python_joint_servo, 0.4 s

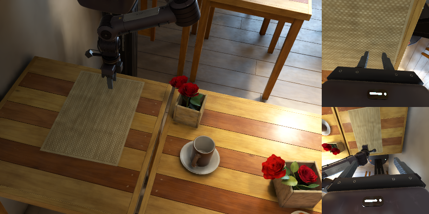R joints 170 -8 -145 73 -16 94 -160, 441 24 1318, 0 0 -100, 0 -100 0, 110. L joints 100 35 -115 120 -70 -3 85, 376 120 847, 1 0 -100, -100 -3 -1, 39. Torso joints 696. Camera 1345 499 1892, -65 -11 -76, -23 97 6
right.servo_j([2.969, -0.148, -2.531, 1.280, -0.279, 1.639, -2.794])
right.gripper.move(0.110)
left.servo_j([1.739, 0.613, -1.999, 2.094, -1.215, -0.054, 1.476])
left.gripper.move(0.039)
torso.move(0.696)

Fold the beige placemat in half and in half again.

right.servo_j([2.968, -0.149, -2.531, 1.280, -0.279, 1.637, -2.794])
left.servo_j([1.648, 0.516, -1.999, 2.233, -1.221, -0.205, 1.703])
